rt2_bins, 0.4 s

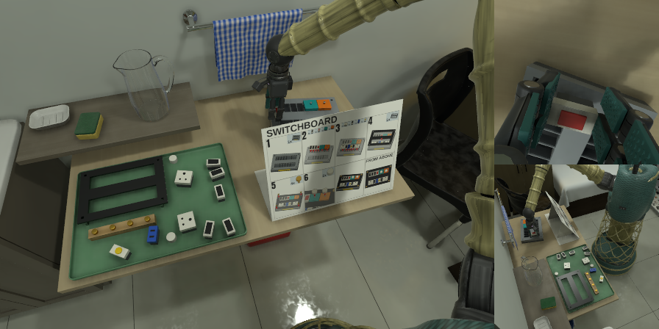R 686 -589 102, 0 1 -100, 66 -75 -1, 46. Base. Camera 367 64 800, 31 -47 -82, -83 -55 0

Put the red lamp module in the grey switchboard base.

0 110 72 131 128 129 119 177 128 128 128
